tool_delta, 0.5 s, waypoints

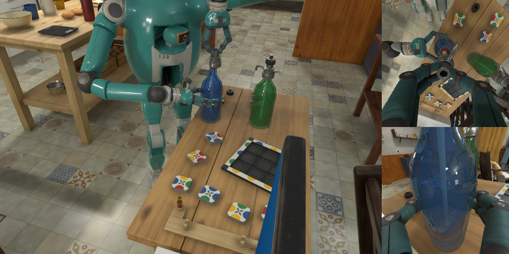R 91 598 1048, 95 18 25, 25 0 -97, 86, tips 0 -53 145, 12 50 147, -12 50 146. L 98 384 1027, 1 100 1, 98 -1 18, 13, tips 0 15 144, 12 -16 146, -12 -15 146. Base. Camera 708, 0 59 81, 100 -1 0

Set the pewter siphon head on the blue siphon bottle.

R500500499500500500485t500531496i500476498m500474498 L511500500504501500487t500477487i500520491m500520491 B500500500
